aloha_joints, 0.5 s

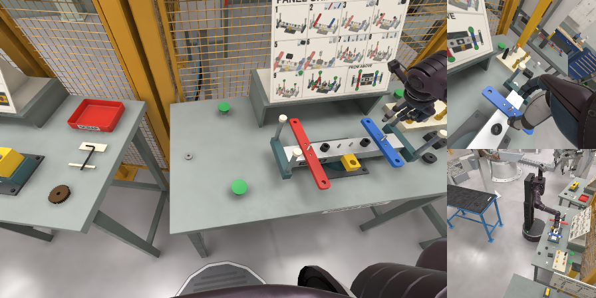R joints 103 77 -117 80 62 -72 97, 461 -554 171, 10 11 -99, 11 -99 -10, 45, tips 13 11 105, 20 68 105, 5 69 105, -8 34 55, -18 33 50. Torso joints 721. Base. Head -8 55. Camera 121 -14 604, 57 -8 -82, -14 -99 0
[1.800, 1.342, -2.038, 1.403, 1.088, -1.251, 1.702, 0.55, 0.013, 0.011, 0.105, 0.020, 0.068, 0.105, 0.005, 0.069, 0.105, -0.008, 0.034, 0.055, -0.018, 0.033, 0.050, 0.721, 0.000, 0.000, 0.000, -0.141, 0.959]

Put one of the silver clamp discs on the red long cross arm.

[1.893, 1.282, -2.045, 1.632, 1.080, -1.268, 1.572, 0.55, 0.013, 0.011, 0.105, 0.020, 0.068, 0.105, 0.006, 0.068, 0.105, -0.008, 0.034, 0.055, -0.018, 0.033, 0.049, 0.722, 0.000, 0.000, 0.000, -0.139, 0.959]
